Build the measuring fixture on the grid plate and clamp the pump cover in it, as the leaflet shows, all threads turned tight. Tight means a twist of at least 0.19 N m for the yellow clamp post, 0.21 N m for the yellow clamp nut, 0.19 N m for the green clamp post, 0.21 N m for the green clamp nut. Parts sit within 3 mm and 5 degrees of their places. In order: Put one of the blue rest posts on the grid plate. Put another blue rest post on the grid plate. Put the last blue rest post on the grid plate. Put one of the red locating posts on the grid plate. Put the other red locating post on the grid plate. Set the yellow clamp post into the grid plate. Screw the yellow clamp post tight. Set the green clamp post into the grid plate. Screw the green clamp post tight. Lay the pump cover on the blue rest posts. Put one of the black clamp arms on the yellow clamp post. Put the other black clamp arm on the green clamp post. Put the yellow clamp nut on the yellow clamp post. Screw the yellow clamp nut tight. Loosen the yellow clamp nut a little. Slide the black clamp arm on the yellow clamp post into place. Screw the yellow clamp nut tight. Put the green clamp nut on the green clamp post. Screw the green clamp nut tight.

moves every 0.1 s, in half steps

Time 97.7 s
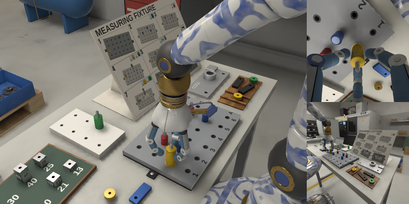C537 R512627376500600500465500406032t500476647i521512647m479512647e562514339

R502500501500466500500
hold
R500500500
R500500500500500500500
hold
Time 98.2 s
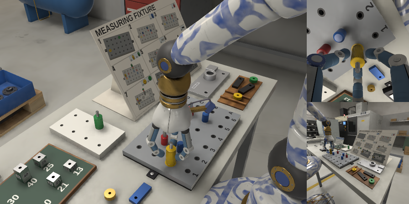C537 R512627376500600500474500403032t500476647i521512647m479512647e562514339

hold
R500500500500504500500t500503500i497499500m503499500
R500500500500508500500t500505500i496497500m505497500
R500500500500520500500t500505500i495497500
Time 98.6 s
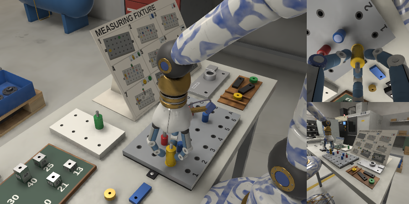C537 R512627376500600500472500404028t500478647i519511647m481511647e562514339

R500498500500534500500t500505500i495497500m505497500
R500498500500556500500t500501500i495497500m505497500
R500500500500572500500t500504498i495497497m505497497
R500500500498586499500t500512494i485492491m515491491
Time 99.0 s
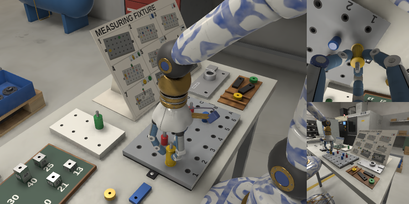C537 R512627376500600500432500426021t500481647i516508647m485510647e562514338

R500500500498592499500t500520489i476488484m523485484
R500500500500594500500t500521488i474487482m525484482
R500498500501594498500i475487483m524483483
R500498500499594497500t500520490
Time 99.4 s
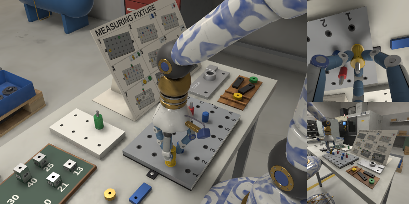C537 R512628376500600500401500486018t500483646i515507646m486510646e562514339

R500498500498594499500e494500493
R500498500500594500500
R500498500500594500500
R500498500498592499500
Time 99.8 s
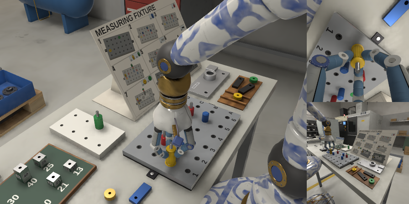C537 R512628377500600500415500552018t500483646i515507646m486510646e561514338

R500498500498592499500t500520489i475488483
R500498500500578500500
R500498500500562500500
R500498500498556499500m523482482
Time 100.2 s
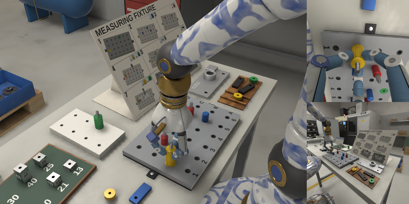C537 R512628377500600500454500589018t500483646i515507646m486510646e561514338

R500498500498554499500
R501498498500554500500
R501496498500554500500i473490483m521481483
R498496499500554500500
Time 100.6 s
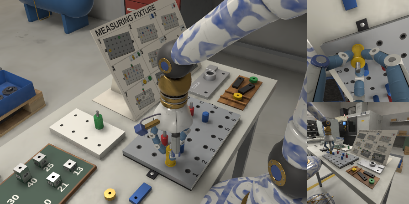C537 R512628377500600500492500600018t500483646i516506646m488511645e561514338

R498496499500552500500i472492483m519479483
R498496499500540500500
R500496500500528500500i471494483m518476483
R501496498500520500500
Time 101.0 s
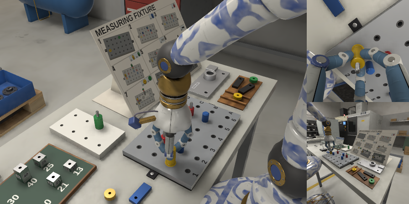C537 R512628377500600500518500598018t500483646i516504645m488513645e561514338

R501496498500518500500i471496484m517474483
R500496500500518500500i471497484m517472483
R500496500500520500500
R503496499500520500500i471499484m516471482
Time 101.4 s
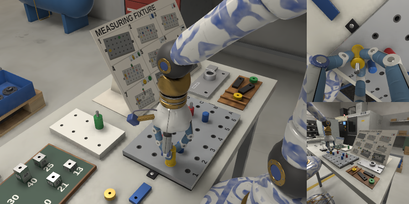C537 R512628377500600500528500596018t500483646i515503645m489514646e561514338

R503496499500520500500t501519489i471500484m516470482
R503496499500520500500
R500500500500498500500t501519489i470502484m515468481
hold
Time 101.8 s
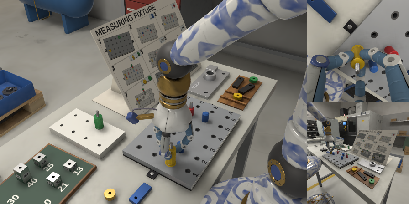C537 R511628377500600500534500594017t500483645i515504645m488513646e561514338

hold
R503498499t501520490i471503485
Rt501519490i470503485
Rt501517491i474499486m518474483
Rt500507497i490498496m508490495
Rt500499500i500501500m499500500
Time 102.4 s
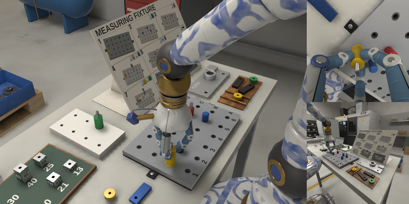C537 R512628377500600500533500594019t500483646i516503646m488514646e561514338

Rt500499500i501501500
Rt500499500m498500500
Rt500498500i500502500m498500500
Rt500496500i503504500m495501500
Rt500493500i505508500m492500500
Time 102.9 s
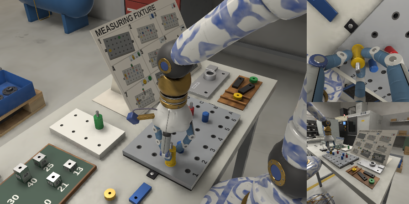C537 R512628377500600500534500594024t500480646i518505646m486515646e561514337

Rt500495500i505508500m493499500
Ri503505500m496498500
hold
Rm499499500
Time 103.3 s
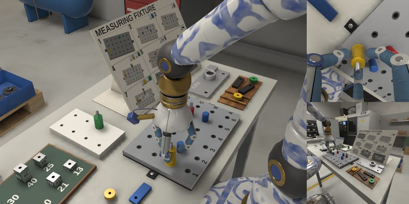C537 R512628377500600500534500594036t500475646i523513646m478514646e561514337

R500496500
R500478500
R497458501
R489446507500496500500
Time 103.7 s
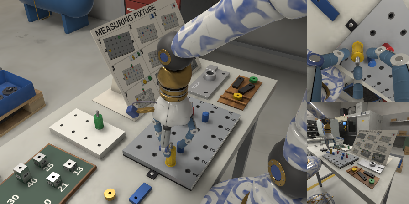C537 R511622377500600500534500594036t500475646i523513646m478513646e563514334

R477444517500488500500
R448456536500470500500
R423472553500450500500
R413486562500438500500
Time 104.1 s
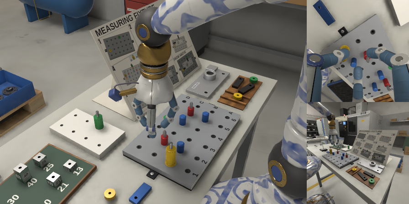C537 R499613385500600500508500600036t500475646i523513646m478513646e560515342

R417494557500434500500
R420498554501430503500
R423502553501430503500
R423504553501430503500
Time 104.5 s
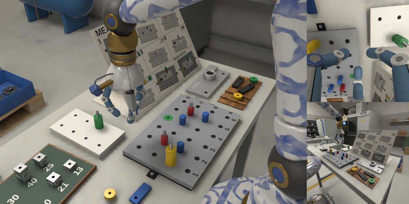C537 R482613397500600500458500591036t500475646i523513646m478513646e551520362

R420504554501432503500e455546588
R417508557501436503500
R417512557501440503500
R433520543502456501500
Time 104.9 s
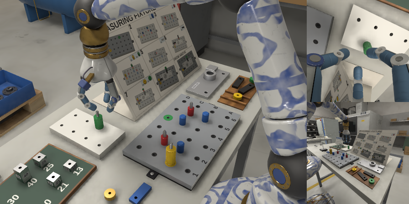C537 R465614409500600499422501563036t500475646i523513646m478513646e540531380

R458524527502474501500
R481518512502488501500
R494508504
hold
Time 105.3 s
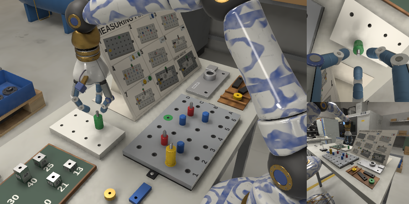C537 R461617411501600500418501557036t500475646i523513646m478513646e534536385

hold
R500512500
R501528498
R501540498
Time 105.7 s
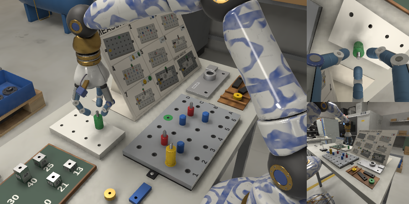C537 R461621411500600500418500557036t500475646i523513646m478513646e534537385

R501542498
R500534500
R500522500
R500512500
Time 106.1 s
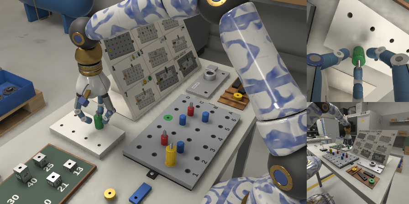C537 R461628411500600500418500557036t500475646i523513646m478513646e533539387

hold
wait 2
R499498502t500504501i497499501m503498501
R499498504
Rt500504500i496498500m504498500
